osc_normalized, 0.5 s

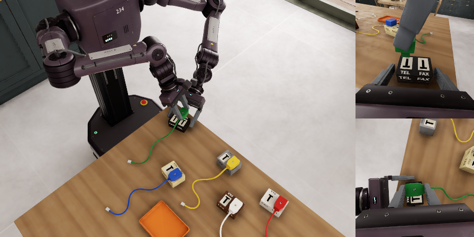R 545 6 906, 36 13 -92, 35 -94 0, 44. L 521 14 823, 31 -85 -42, -94 -34 0, 93. Camera 1100 -456 1816, -47 37 -80, 64 77 -2

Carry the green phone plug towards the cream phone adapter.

[-0.017, -0.015, 0.108, 0.000, 0.000, 0.000, 0.38, -0.009, 0.024, 0.147, -0.002, 0.001, 0.007, -0.68]
